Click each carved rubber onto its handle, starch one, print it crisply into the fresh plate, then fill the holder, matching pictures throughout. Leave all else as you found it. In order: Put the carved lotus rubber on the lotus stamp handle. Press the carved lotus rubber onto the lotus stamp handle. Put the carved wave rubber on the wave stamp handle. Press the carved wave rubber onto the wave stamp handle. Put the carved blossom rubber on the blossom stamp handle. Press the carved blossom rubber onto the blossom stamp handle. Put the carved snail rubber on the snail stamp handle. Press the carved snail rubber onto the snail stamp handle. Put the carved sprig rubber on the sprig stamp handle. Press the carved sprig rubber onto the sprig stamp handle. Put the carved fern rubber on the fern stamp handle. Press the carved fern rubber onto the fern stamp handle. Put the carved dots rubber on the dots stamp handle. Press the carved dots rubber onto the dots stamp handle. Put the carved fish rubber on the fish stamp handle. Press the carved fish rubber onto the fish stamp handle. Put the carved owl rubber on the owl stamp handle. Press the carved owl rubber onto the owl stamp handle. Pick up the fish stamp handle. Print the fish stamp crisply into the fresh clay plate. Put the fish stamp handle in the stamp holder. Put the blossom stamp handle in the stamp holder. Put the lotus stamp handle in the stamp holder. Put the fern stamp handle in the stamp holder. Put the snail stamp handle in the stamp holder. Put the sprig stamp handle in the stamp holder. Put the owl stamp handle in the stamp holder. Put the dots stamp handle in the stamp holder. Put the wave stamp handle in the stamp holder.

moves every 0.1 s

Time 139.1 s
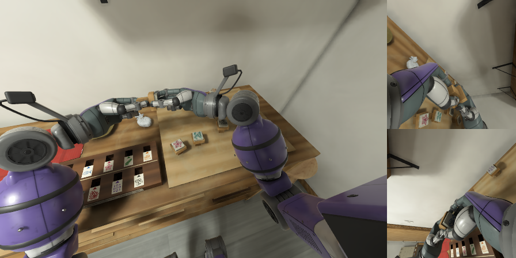C551 R475553318403497474475537590037t515521624i524573625m506573625r490541558e562599266 L467554316596500529526462411009t517472624i517440625m506455563r490457556e431599228 E484550

Lt499500500i500501500
Rr500501498 Lt500501500i500499500
Lt500501500i500498500
Lt500501500i500498500
Lt500502500i500497500
Lt499504500i499494500m500502503r500502504
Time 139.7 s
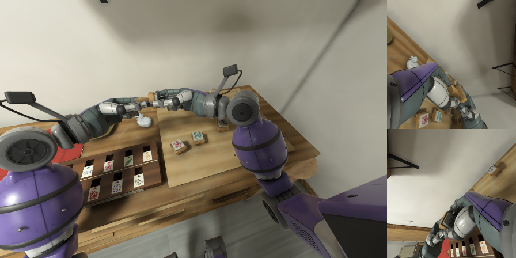C551 R475553318403497474475537589037t515521624i524573625m506572625r490542556e562599266 L467554316596500529527462411014t517475624i516436625m506455563r490457556e431599228 E484550

Li499494500m500502507r500501505
Lt498501500m500502507r500501505
Lt498499500m500500506r500501505
Lt499498500m500500502r500501505
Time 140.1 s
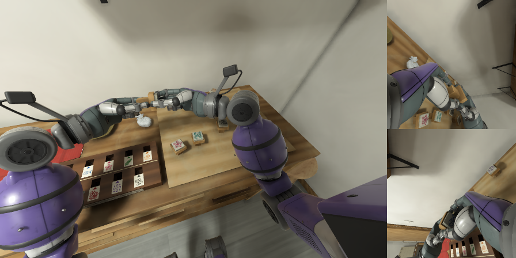C551 R475553318403497474475537589037t515521624i524573625m506572625r490542556e562599266 L467554316596500529527462411018t515477624i516431626m507457571r490459563e431599228 E484550

Lm500500502r500501504
Lm500500502
hold
hold
L493500498m500499501e500500499
